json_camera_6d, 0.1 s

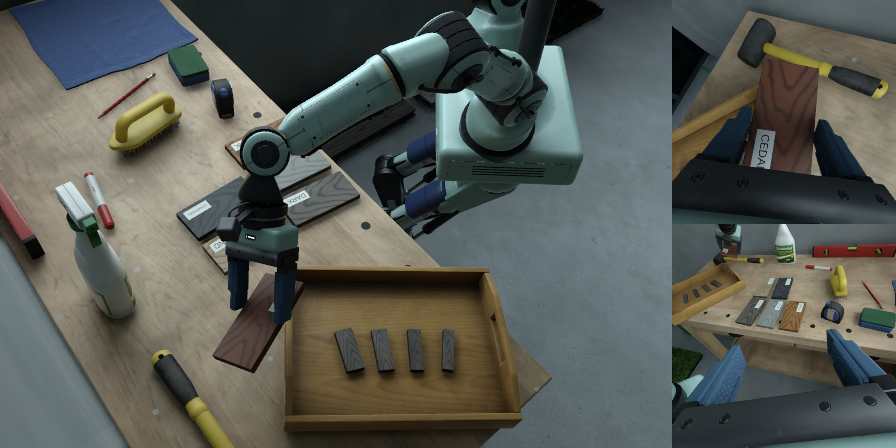R 53 -508 1179, -49 86 -9, -86 -47 20, 94. L -109 119 852, -5 98 21, -84 -16 52, 72. Camera 911, 10 -58 -81
{"right": {"position": [0.053, -0.508, 1.179], "rotation": [-0.128, -0.178, -0.976, -0.860, -0.469, 0.199], "gripper": 0.094}, "left": {"position": [-0.109, 0.119, 0.852], "rotation": [-0.545, 0.150, -0.825, -0.837, -0.157, 0.524], "gripper": 0.072}}

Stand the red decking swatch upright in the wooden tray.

{"right": {"position": [0.053, -0.509, 1.179], "rotation": [-0.128, -0.178, -0.976, -0.860, -0.470, 0.199], "gripper": 0.094}, "left": {"position": [-0.085, 0.115, 0.830], "rotation": [-0.799, 0.081, -0.596, -0.600, -0.178, 0.780], "gripper": 0.062}}
